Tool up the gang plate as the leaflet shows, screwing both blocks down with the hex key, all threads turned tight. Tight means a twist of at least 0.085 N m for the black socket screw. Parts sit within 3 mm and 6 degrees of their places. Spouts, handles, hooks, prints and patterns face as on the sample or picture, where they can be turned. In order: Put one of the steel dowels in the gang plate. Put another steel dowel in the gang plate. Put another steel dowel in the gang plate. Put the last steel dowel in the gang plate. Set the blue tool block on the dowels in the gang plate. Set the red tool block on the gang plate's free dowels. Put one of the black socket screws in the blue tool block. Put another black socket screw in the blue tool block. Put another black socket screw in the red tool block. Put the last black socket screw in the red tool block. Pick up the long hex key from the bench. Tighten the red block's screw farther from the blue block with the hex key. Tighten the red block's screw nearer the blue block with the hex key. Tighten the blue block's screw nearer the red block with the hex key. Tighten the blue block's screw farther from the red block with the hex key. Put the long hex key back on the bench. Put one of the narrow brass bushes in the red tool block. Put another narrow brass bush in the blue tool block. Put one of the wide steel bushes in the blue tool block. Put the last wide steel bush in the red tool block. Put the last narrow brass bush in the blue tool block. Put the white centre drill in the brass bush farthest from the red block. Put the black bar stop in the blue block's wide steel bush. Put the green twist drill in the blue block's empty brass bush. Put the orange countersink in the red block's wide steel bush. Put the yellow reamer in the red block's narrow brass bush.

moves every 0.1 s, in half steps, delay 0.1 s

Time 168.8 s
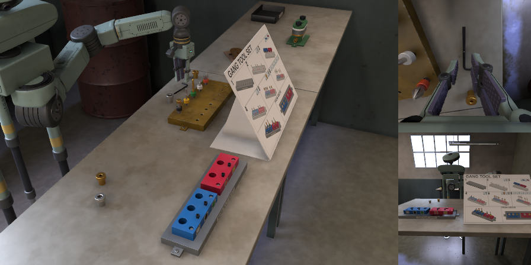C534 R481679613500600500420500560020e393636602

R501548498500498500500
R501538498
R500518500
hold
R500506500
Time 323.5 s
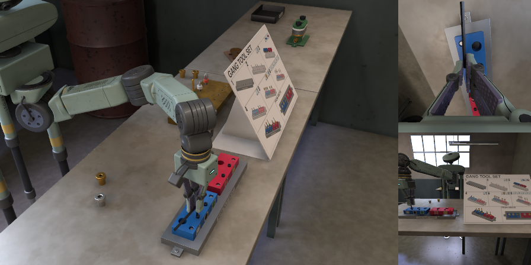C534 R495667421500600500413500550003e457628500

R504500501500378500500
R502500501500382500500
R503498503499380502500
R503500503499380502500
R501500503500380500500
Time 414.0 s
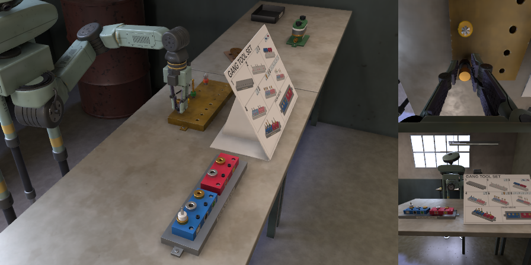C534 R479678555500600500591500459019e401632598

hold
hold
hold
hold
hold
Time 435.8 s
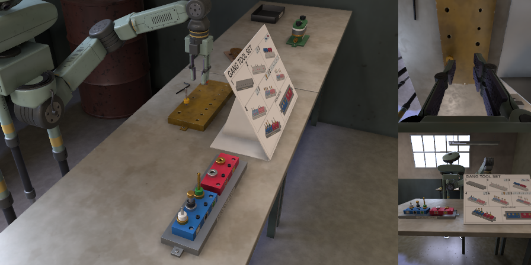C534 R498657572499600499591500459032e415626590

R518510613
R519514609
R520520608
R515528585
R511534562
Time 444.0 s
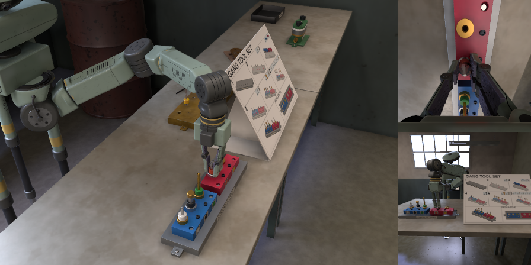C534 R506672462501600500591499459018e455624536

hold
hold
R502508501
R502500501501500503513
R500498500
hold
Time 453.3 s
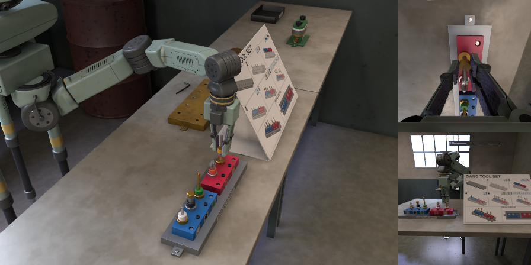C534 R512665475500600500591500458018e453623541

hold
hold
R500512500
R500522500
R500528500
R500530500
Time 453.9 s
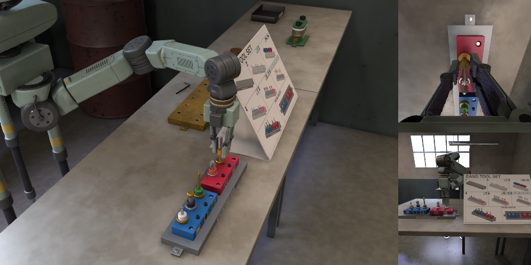C534 R512667475500600500591500459018e453624541

R502530501
R502528501
R500524500
R500520500
R500520500
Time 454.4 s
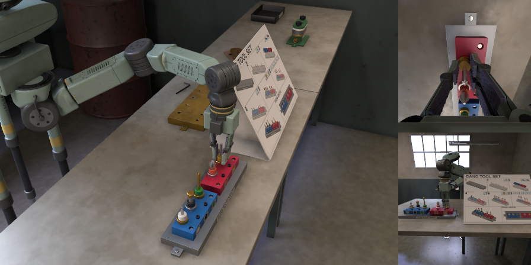C534 R512672475500600500591500458018e454626542

hold
hold
R502510501
R502500501500500500513
R502498501
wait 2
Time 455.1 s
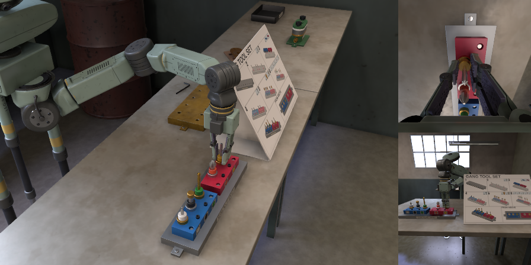C534 R512672475500600500591500459022e454626542

hold
hold
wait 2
R500484500
R500470500
R498462499
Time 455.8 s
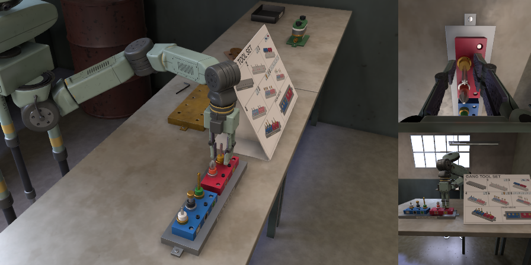C534 R512671475500600500591500459031e453625542

R498462499
R500462500
R500462500
R500462500
R495462502500500500540
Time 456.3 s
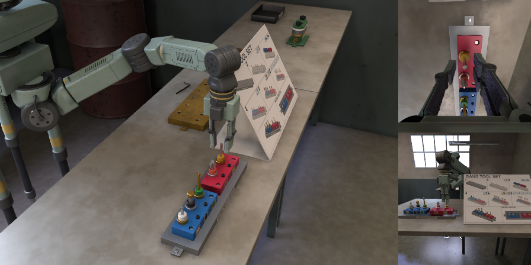C534 R512660475500600500591500458031e452620539

R474456512500500500540
R454450521500500500540
R448454525500500500540
R454466521502500501536e480486531
R472484511e492496516
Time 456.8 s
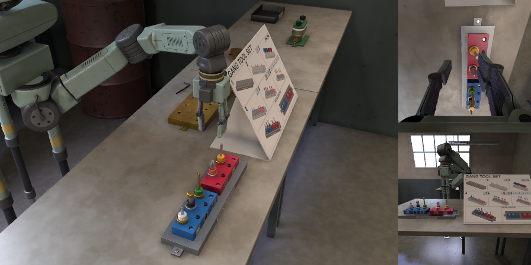C534 R503648480501600500591499458056e446614546

hold
R500500500499500502500
hold
hold
hold
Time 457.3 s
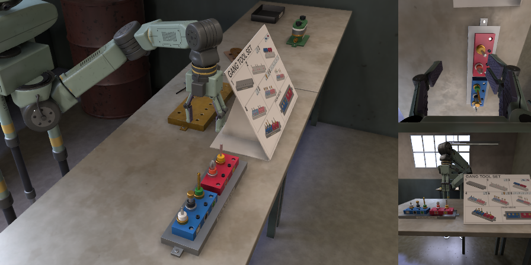C534 R501646480500600500591500458079e446614547

hold
hold
hold
hold
hold
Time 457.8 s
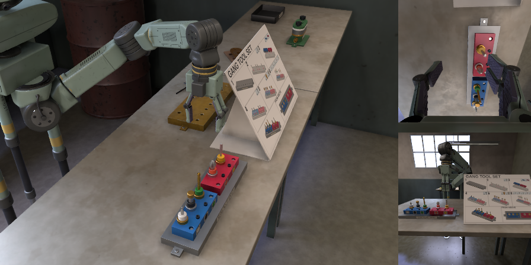C534 R501647480500600500591500458079e446614547

hold
hold
hold
hold
hold
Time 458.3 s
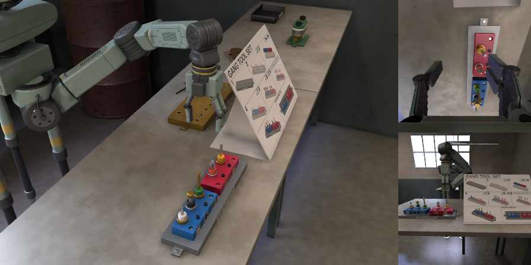C534 R501647480500600500591500458079e446614547

done
